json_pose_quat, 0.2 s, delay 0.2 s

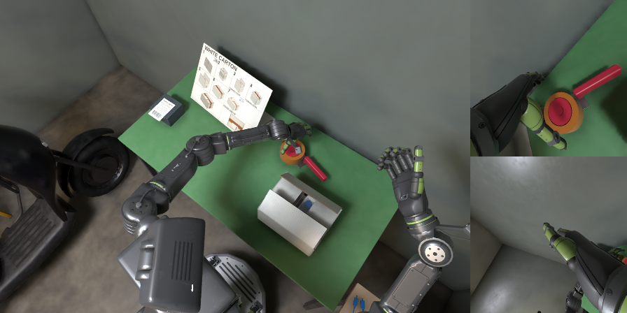R 529 -188 640, -30 86 40, 93 36 -6, 0, tips 64 96 80, 23 80 105, 5 84 111, -13 78 106, -31 69 92. L 698 146 109, 0 1 -100, -99 15 0, 96, tips 15 28 114, 21 -122 114, 4 -122 115, -12 -123 111, -29 -118 91. Base. Camera 100 -214 1311, 27 37 -89, 72 -69 -7
{"right": {"position": [0.529, -0.188, 0.640], "rotation": [0.698, -0.330, -0.436, -0.462], "gripper": 0.000, "thumb": [0.064, 0.096, 0.080], "index": [0.023, 0.080, 0.105], "middle": [0.005, 0.084, 0.111], "ring": [-0.013, 0.078, 0.106], "little": [-0.031, 0.069, 0.092]}, "left": {"position": [0.698, 0.146, 0.109], "rotation": [0.004, -0.653, 0.757, 0.005], "gripper": 0.096, "thumb": [0.015, 0.028, 0.114], "index": [0.021, -0.122, 0.114], "middle": [0.004, -0.122, 0.115], "ring": [-0.012, -0.123, 0.111], "little": [-0.029, -0.118, 0.091]}, "base": [0.000, 0.000, 0.000]}

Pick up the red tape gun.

{"right": {"thumb": [0.065, 0.096, 0.079], "ring": [-0.013, 0.079, 0.106], "little": [-0.032, 0.069, 0.092]}, "left": {"position": [0.692, 0.150, 0.065], "rotation": [0.004, -0.650, 0.760, 0.005], "thumb": [0.015, 0.023, 0.116], "index": [0.021, -0.119, 0.115], "middle": [0.004, -0.120, 0.116], "ring": [-0.012, -0.122, 0.112], "little": [-0.029, -0.117, 0.092]}}
